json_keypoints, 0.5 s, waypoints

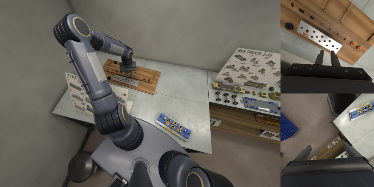R 331 -430 1158, 1 0 -100, 29 96 0, 110. L 412 408 901, 0 0 -100, 67 -75 0, 24. Base. Head 35 61. Camera 25 37 1576, 39 27 -88, 57 -82 0
{"right": {"points": [330.4, -429.7, 1277.8, 312.1, -492.0, 1157.8, 350.3, -367.7, 1157.9]}, "left": {"points": [412.0, 407.7, 1021.1, 426.5, 391.4, 901.1, 397.5, 423.9, 901.1]}, "base": [0.0, 0.0, 0.000], "head": [0.603, 1.073]}

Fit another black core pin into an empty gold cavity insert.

{"right": {"points": [330.6, -429.4, 1277.9, 312.2, -491.7, 1157.9, 350.4, -367.5, 1157.9]}, "left": {"points": [444.8, 520.2, 1005.8, 459.3, 504.0, 885.8, 430.1, 536.2, 885.8]}, "base": [0.0, -0.1, 0.000], "head": [0.601, 1.071]}
